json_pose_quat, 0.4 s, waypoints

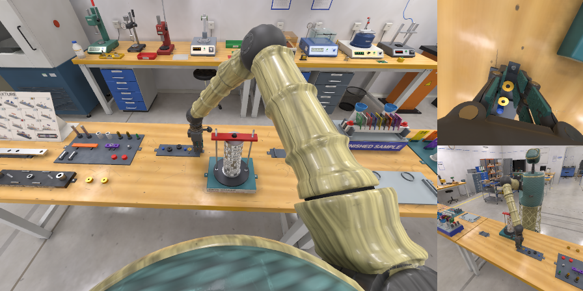R 836 -90 34, 0 0 -100, -96 29 0, 23. Base. Head -15 46. Camera 127 -21 782, 67 -18 -72, -26 -97 0
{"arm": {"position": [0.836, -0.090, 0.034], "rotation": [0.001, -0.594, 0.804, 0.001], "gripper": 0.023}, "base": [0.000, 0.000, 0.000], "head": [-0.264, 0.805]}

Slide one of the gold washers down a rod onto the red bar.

{"arm": {"position": [0.835, -0.090, 0.039], "gripper": 0.020}}
